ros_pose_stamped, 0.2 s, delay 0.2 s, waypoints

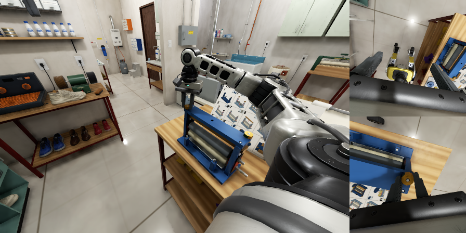R 444 -416 225, 0 1 -100, 91 42 0, 26. L 403 16 531, 0 0 -100, 0 -100 0, 110. Base. Head -40 34. Camera 108 -57 495, 63 -53 -56, -64 -77 0
right_pose: {position: {x: 0.4435, y: -0.4162, z: 0.2247}, orientation: {x: -0.537, y: -0.844, z: -0.003, w: 0.003}}
right_gripper: {position: 0.0262}
left_pose: {position: {x: 0.4032, y: 0.0156, z: 0.5313}, orientation: {x: 1.000, y: 0.000, z: 0.001, w: 0.001}}
left_gripper: {position: 0.1100}
base: {forward: 0.0000, left: 0.0000, turn_left: 0.000}
head: {pan: -0.698, tilt: 0.600}

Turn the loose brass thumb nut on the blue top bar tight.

right_pose: {position: {x: 0.4434, y: -0.4164, z: 0.2246}, orientation: {x: -0.854, y: -0.520, z: -0.003, w: 0.005}}
right_gripper: {position: 0.0174}
left_pose: {position: {x: 0.4034, y: 0.0155, z: 0.5313}, orientation: {x: 1.000, y: 0.000, z: 0.001, w: 0.001}}
base: {forward: -0.0002, left: 0.0000, turn_left: 0.000}
head: {pan: -0.687, tilt: 0.600}
